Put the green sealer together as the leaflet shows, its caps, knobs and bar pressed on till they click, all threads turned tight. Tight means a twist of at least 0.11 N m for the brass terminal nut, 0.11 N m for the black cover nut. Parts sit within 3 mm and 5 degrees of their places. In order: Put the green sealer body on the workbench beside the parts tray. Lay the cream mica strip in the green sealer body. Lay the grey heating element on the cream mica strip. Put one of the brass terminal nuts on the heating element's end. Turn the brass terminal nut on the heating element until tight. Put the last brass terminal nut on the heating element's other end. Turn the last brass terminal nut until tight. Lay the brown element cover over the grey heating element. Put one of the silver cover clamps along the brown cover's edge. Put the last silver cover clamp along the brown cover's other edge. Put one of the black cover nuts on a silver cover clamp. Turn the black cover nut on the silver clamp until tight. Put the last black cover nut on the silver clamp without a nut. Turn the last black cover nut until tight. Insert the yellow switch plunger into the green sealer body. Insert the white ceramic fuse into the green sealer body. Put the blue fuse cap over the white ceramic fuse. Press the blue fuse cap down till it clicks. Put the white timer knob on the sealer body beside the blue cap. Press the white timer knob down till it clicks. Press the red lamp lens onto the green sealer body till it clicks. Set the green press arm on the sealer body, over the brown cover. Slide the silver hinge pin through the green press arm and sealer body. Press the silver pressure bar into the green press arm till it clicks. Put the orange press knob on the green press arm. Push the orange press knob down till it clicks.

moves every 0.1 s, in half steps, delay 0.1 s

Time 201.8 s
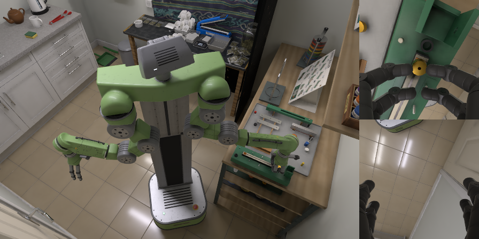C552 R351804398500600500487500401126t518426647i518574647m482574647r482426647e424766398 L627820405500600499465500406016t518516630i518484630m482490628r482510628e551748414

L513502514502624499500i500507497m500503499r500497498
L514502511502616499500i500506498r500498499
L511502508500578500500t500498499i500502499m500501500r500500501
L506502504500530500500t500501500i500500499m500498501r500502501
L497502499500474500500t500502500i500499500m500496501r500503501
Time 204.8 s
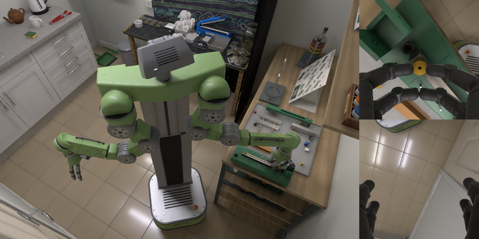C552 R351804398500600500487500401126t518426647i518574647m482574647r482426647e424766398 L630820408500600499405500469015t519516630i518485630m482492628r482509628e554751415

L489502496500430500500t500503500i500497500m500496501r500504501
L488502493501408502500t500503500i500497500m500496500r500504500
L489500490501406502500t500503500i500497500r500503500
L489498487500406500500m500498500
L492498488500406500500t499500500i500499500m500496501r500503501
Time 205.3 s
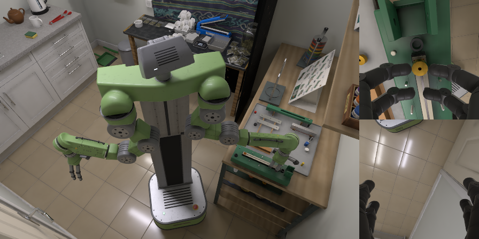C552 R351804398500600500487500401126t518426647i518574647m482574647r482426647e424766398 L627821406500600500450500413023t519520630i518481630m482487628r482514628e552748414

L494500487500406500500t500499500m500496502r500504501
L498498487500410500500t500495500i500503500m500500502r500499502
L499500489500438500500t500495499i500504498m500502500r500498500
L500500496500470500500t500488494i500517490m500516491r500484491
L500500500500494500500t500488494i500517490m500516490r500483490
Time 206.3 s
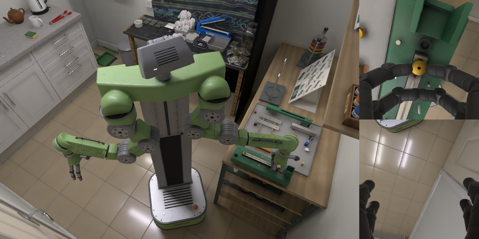C552 R351804398500600500487500401126t518426647i518574647m482574647r482426647e424766398 L627821406500600499445500417016t518515630i518484630m482494626r482506626e551748414

L514502515500624500500t500493496i500512494m500502499r500498499
L514502511502616499500t500495497i500508497m500501500r500499500
L510502506502578499500t500498499i500503499
L504502503500530500500t500501500i500499500m500499500r500501500
L496502500500474500500i500498500
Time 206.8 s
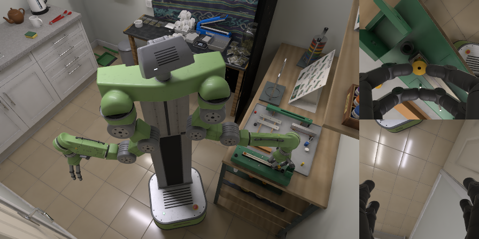C552 R351804398500600500487500401126t518426647i518574647m482574647r482426647e424766398 L630821408500600499405500469016t518516630i518484630m482493627r482507627e553751415

L489502496501430502500t500502500i500497500m500498500r500502500
L488500493501408502500t500503500i500497500m500497500r500503500
L489500490500406500500t500505500i500496500m500496500r500504500
L492500488500406500500t500503500i500499500m500494501r500506501
L492500488500406500500t500501500i500501500m500493502r500507502
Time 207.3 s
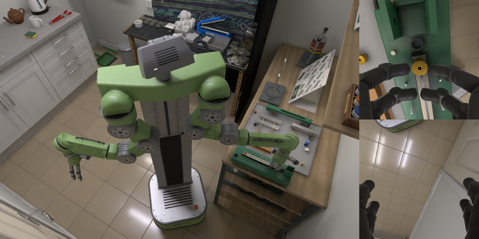C552 R351804398500600500487500401126t518426647i518574647m482574647r482426647e424766398 L627821406500600500450500413025t518521630i518480630m482489627r482511627e552748414

L496498487500406500500t500499500m500493503r500506503
L498498486500412500500i500501500r500505502
L499498489500444500500r500503502
L498500496500478500500m500498501
Lr500501501
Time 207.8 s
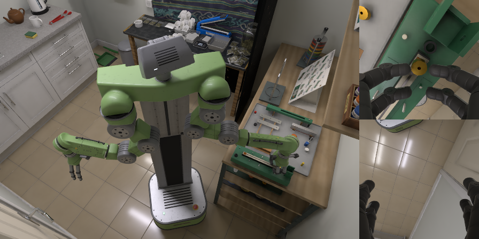C552 R351804398500600500487500401126t518426647i518574647m482574647r482426647e424766398 L627821403500600500507500400023t518520630i518481630m482482630r482518630e551746413

hold
L501498502500500500500t501496500i500502500m500502500r500497500
L501498502500494500500t501494500i500505500m500505500r500496500
L500500500498492501500t500499500i500501500m500501500r500499500
L500500500500498500500t500498498i500504498m500504498r500496498
L500500504500512500500
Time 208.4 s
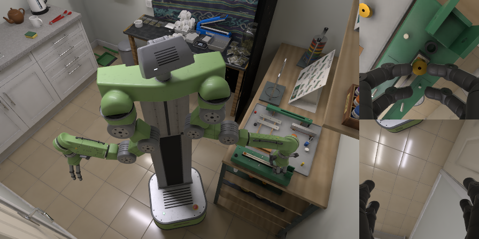C552 R351804398500600500487500401126t518426647i518574647m482574647r482426647e424766398 L627821403500600500510500401018t518517631i518483630m482484630r482516630e552746414

L502500508500554500500t500496499i500505498m500504498r500495498
L502500514500596500500r500497499
L504502518500618500500t500496499m500503499r500497499
L509502518500622500500t500496499i500506498m500503499r500497499
L512502516500624500500t500495498i500507497m500504499r500496499
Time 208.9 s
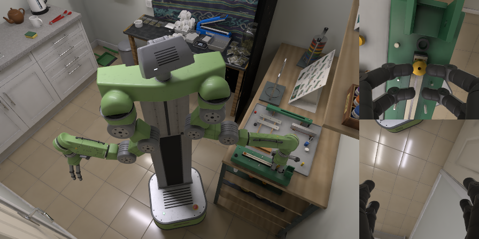C552 R351804398500600500487500401126t518426647i518574647m482574647r482426647e424766398 L628820406500600500436500423015t519516630i518485630m482489628r482510628e552749414

L513502514500616500500t500496499i500506498m500502499r500498499
L511502508500578500500t500499499i500502499m500499500r500501500
Lt500501500i500499500m500497501r500503501e498556501
L496502500500474500500t500502500i500498500m500496501r500504501
L489502496500430500500t500502500i500497500m500496501r500504501
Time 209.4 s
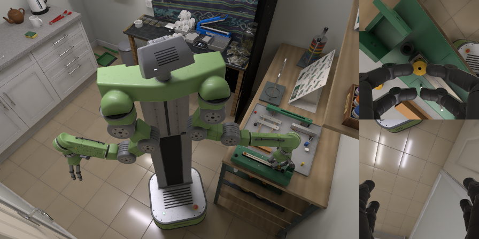C552 R351804398500600500487500401126t518426647i518574647m482574647r482426647e424766398 L630821408500600499405499468016t519516630i518484630m482489628r482510628e554751415

L488500493500408500500t500503500r500504500
L489498490500406500500i500499500m500498500
L489500487500406500500r500501500
L491500486501406502500m500497501r500503501
L496500487501406502500t500500501i500499501m500497502r500504502
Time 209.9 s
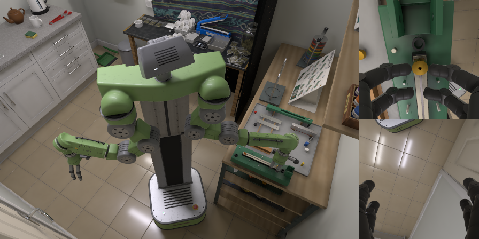C552 R351804398500600500487500401126t518426647i518574647m482574647r482426647e424766398 L627821406500600499458500409021t519519630i518482630m482485628r482514628e551747414

L498498487500412500500t500496501i500502501m500500502r500500502
L500500491500438500500t500496499i500503499m500502500r500497500
L500498496500470500500t500487493i500517490m500516491r500483491
Lt500487493i500518489m500517490r500483490
L499500503500512500500t500489494i500516492m500513493r500488493
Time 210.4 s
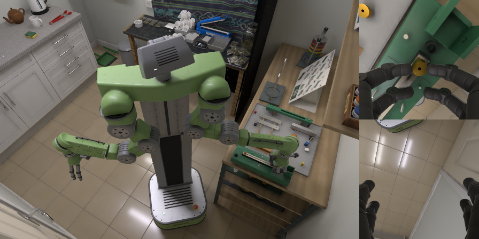C552 R351804398500600500487500401126t518426647i518574647m482574647r482426647e424766398 L627821403500600500510500401016t519516630i518484629m482493625r482506625e552746413

L500500509500554500500t500488494i500517491m500508497r500493497
L502500517500596500500i500518491r500492497
L505502520500620500500t500487493i500519490m500509496r500491496
L509502518500624500500t500490494i500515492m500505497r500494497
L511502514500624500500t500492496i500511494m500502499r500498499
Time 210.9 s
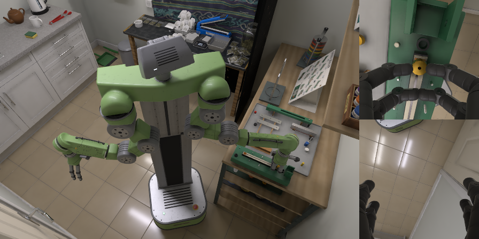C552 R351804398500600500487500401126t518426647i518574647m482574647r482426647e424766398 L627820406500600500445500417016t519516631i518484630m482493627r482506626e552749414

L514502511500616500500t500495497i500507496m500501500r500499500
L511504508500580500500t500498499i500503499
L504502505500530500500t500501500i500499500m500499500r500501500
L495502498502466499500t500502501i500498501
L488502494502416499500t500503501i500497501m500498500r500502500
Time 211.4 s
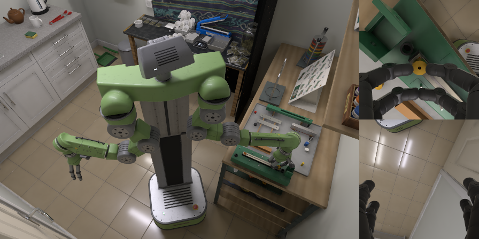C552 R351804398500600500487500401126t518426647i518574647m482574647r482426647e424766398 L630821408500600499406499467015t519516630i518484630m482493627r482507627e553750415

L487502491500394500500t500503501i500496501m500498500r500503500
L488500488498390501500t500505500i500496500m500496500r500504500
L490498485500388500500i500498500
L493500486501396502500t500501499i500500499m500494501r500506501
L497500490500432500500t499498500i500501500m500494503r500507503
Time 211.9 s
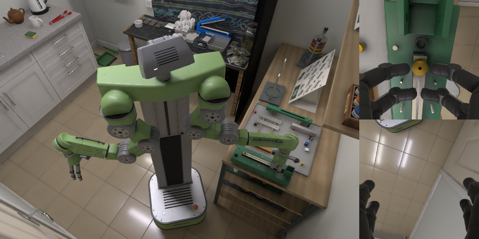C552 R351804398500600500487500401126t518426647i518574647m482574647r482426647e424766398 L627821405500600500471500404026t519522631i518480631m482489627r482511627e551746414

Lm500494503r500506503
L500498500500496500500r500504502
Lm500497501
Lr500502501
Lt500496500i500503500m500502501r500498501
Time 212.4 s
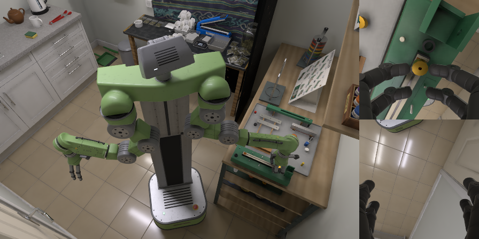C552 R351804398500600500487500401126t518426647i518574647m482574647r482426647e424766398 L627821404500600500491500400023t518519631i518481631m482482630r482518630e551746414

L499500498500496500500t500496499i500505498m500504499r500496499
L499500498500492500500t500487493i500518490m500518490r500482490
L500500500500496500500t500486491i500520487m500520487r500480487
L499500503500510500500t500487493i500518490m500514492r500486492
L502500508500548500500t500486493i500520490r500491497
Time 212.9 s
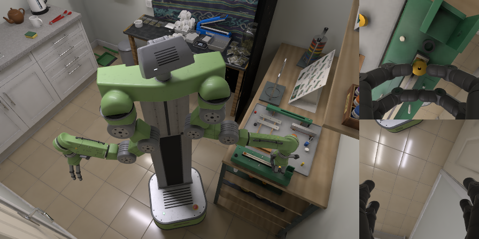C552 R351804398500600500487500401126t518426647i518574647m482574647r482426647e424766398 L627821404500600500488500401016t518516630i518484630m482493625r482507625e551746414

L504500513500586500500t500486492i500520489m500510496r500491496
L506500517500606500500i500521488m500510495r500490495
L508502516500610500500t501488493i500518490m500508496r500493496
L511502513500610500500t501491495i500513493m500503498r500497498
L511502510500602500500t500494497i500508496m500501500r500499500
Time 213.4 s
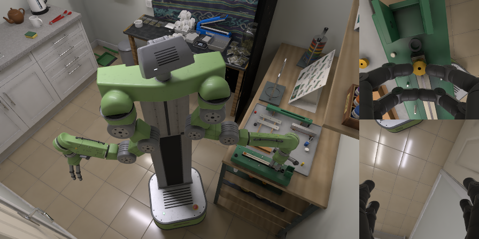C552 R351804398500600500487500401126t518426647i518574647m482574647r482426647e424766398 L629820407500600499419500442015t519515631i518484630m482493626r482506626e553749414

L508504507500570500500t499498499i500503499
L501504506502526499500t499500500i500501500m500499500r500501500
L491504504503466501500t500501500i500499500
L486502498501416502500t500502500m500498500r500502500
L484502494498390501500t500503500i500498500m500497500r500503500
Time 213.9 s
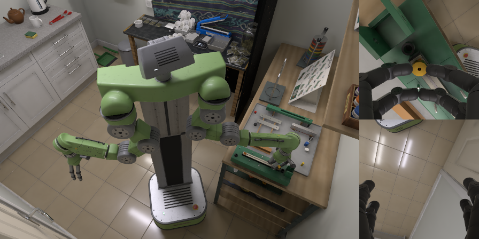C552 R351804398500600500487500401126t518426647i518574647m482574647r482426647e424766398 L629821407500600500417500444018t518517631i518483631m482492627r482508626e553749414

L489500490500390500500t500505500i500496500m500496500r500504500
L494500492500430500500t500503500
L497500495500472500500i500499500m500496501r500504501
Lt500499500m500494503r500506503
Lm500494503r500506503
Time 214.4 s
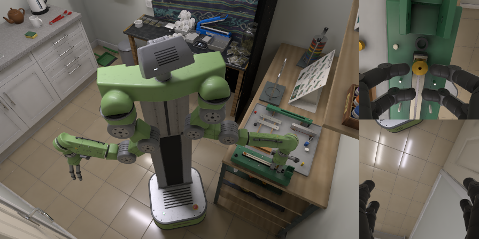C552 R351804398500600500487500401126t518426647i518574647m482574647r482426647e424766398 L627821406500600500457500410024t518521631i518480631m482487628r482513627e551747414

Li500500499m500494503r500506503
L498504501t500501500i500499500r500505502
L497508499m500497501
Le502510499
Lt500495500i500503500m500503500r500497500
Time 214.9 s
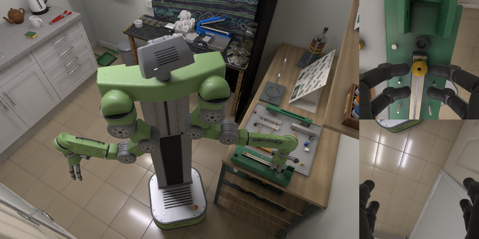C552 R351804398500600500487500401126t518426647i518574647m482574647r482426647e424766398 L627822405500600500456500410025t518521631i518480631m482480630r482520631e551748414

Lt500493500i500505500m500505500r500495500
Li500505500r500495500
Lt500501500i500499500m500505500r500495500
Li500499499m500505500r500495500
Lm500505500r500495500
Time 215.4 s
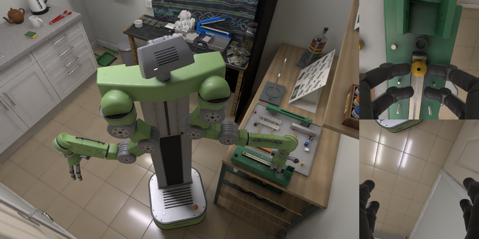C552 R351804398500600500487500401126t518426647i518574647m482574647r482426647e424766398 L627822405500600500456500410021t518518631i518481631m482487630r482513631e551748414

Lm500505500r500495500
Lm500505500r500495500
Lm500505500r500495500
Lm500505500r500495500
Lt500487493i500517491m500515489r500485489
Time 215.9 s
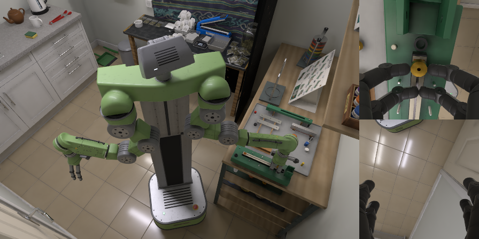C552 R351804398500600500487500401126t518426647i518574647m482574647r482426647e424766398 L627822405500600500456500410021t518518631i518481630m482494631r482507631e551748414

Lt500476484i500532477m500528474r500472473
L501500502500508500500t500471476i500538464m500534459r500465459
L505498506500548500500t501472477i500538466m500534463r500466463
L510498511500584500500
L509498509500568500500i500538465m500534464
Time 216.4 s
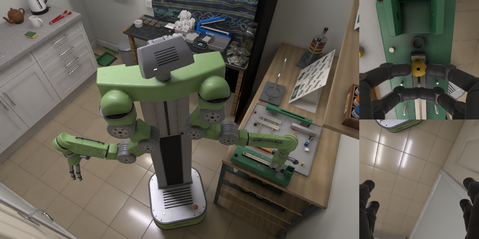C552 R351804398500600500487500401126t518426647i518574647m482574647r482426647e424766398 L628822407500600500426499432014t518514631i518483630m482495629r482505629e552749414

L504500505500530500500i500538465
hold
L502500499
Lt500478483i500532476m500528474r500471474
Lt500492495i500513494m500512493r500488493
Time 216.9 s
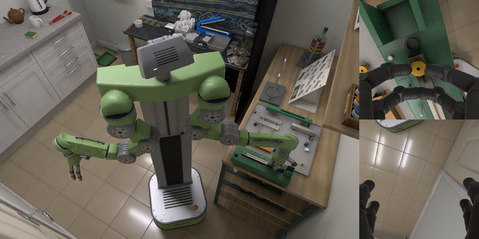C552 R351804398500600500487500401126t518426647i518574647m482574647r482426647e424766398 L628822407500600500422500437014t519513631i518483630m482495629r482505629e552749414

Lt500501500i500501500m500501500r500499500
Lt498502500i500499500m500499500r500501500
Lt500502500i500498500m500499500r500501500
Lt500502499i500498499m500498499r500501499
Lt500504499i500495500m500494500r500506500
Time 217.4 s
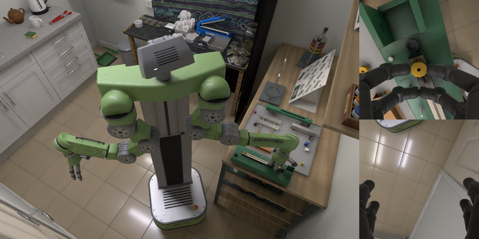C552 R351804398500600500487500401126t518426647i518574647m482574647r482426647e424766398 L628822407500600500422499437019t518517631i518481630m482493630r482507630e552749414

Lt500507499i500492500m500487500r500512500
Lt500504500i500494501m500488501r500512501
Lt500501500i500498500
Li500502500
Li500504500
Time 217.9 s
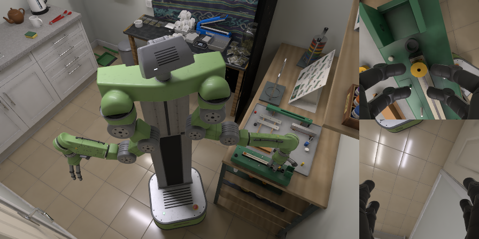C552 R351804398500600500487500401126t518426647i518574647m482574647r482426647e424766398 L628822407500600500422499437030t518521631i518475631m482480630r482520631e553749414

Lt500499500i500504500
hold
hold
L495498494500452500500
L490498489500410500500t500498500i500503500m500502500r500497500
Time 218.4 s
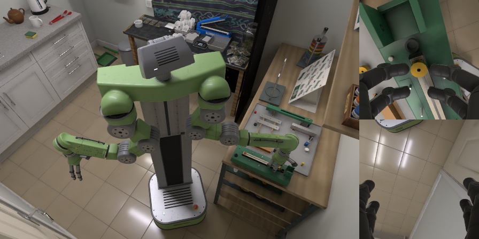C552 R351804398500600500487500401126t518426647i518574647m482574647r482426647e424766398 L628822406500600500438500422025t518520631i518479631m482480630r482520631e552749414

L492500493500428500500t500495500i500505500m500505500r500495500
L496500497500470500500i500505500r500495500
Lt500496500i500501500m500505500r500495500
Lt500502500i500499500m500505500r500495500
Lm500505500r500495500
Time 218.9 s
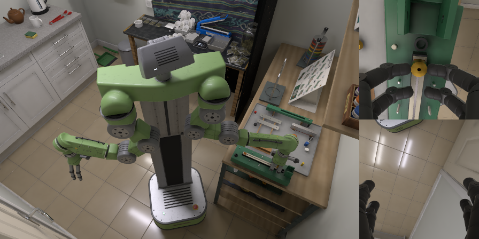C552 R351804398500600500487500401126t518426647i518574647m482574647r482426647e424766398 L627822405500600500457500410020t518517631i518481631m482486630r482514631e552748414

Lm500505500r500495500
Lm500505500r500495500
Lm500505500r500495500
Lm500505500r500495500
Lt500493497i500509496m500507496r500493496
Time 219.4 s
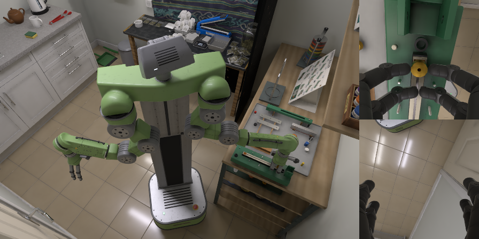C552 R351804398500600500487500401126t518426647i518574647m482574647r482426647e424766398 L627822405500600500457500410022t518519631i518481631m482493631r482507631e552748414

Lt500481489i500526483m500522482r500477481
Lt500473480i500536469m500532466r500467465
Lt500472478i500538464m500534463r500466462
L501498502500508500500t500472477i500539464r500465462
L505498506500548500500t500472477i500539463m500535463
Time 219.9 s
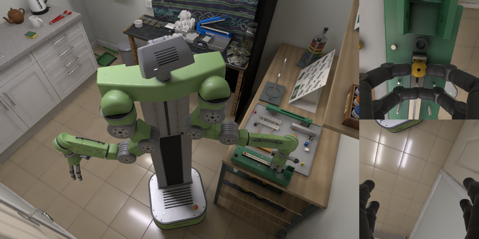C552 R351804398500600500487500401126t518426647i518574647m482574647r482426647e424766398 L627822405500600500455500411016t519515630i518483630m482495629r482505629e552748414

L508500512500584500500
L509500509500570500500t500472476
hold
hold
hold
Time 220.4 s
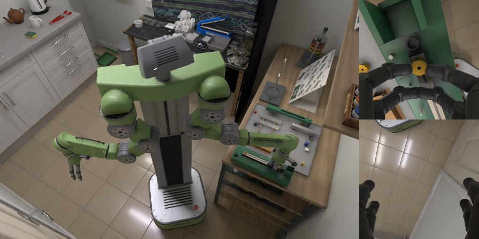C552 R351804399500600500487500401126t518426647i518574647m482574647r482426647e424766398 L628822407500600500423500436014t518514631i518484630m482495629r482505629e552749414

Lt501484489i500524485m500522484r500478483
Lt501500500i500501500m500501500r500499500
Lt500501500i500500501m500500501r500500501
Lt499502500i500499500m500499500r500501500
Lt500501499i500498500m500499499r500501499
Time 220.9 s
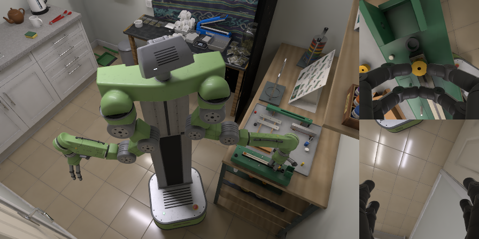C552 R351804399500600500487500401126t518426647i518574647m482574647r482426647e424766398 L628822407500600500423500436018t518517631i518483631m482493631r482506631e553749414

Lt500502499i500498499m500498499r500502499
Lt500506499i500492499m500489500r500512499
Lt500507499m500488500r500513500
Lt500503500i500495500
Lt500499500i500500501m500494500
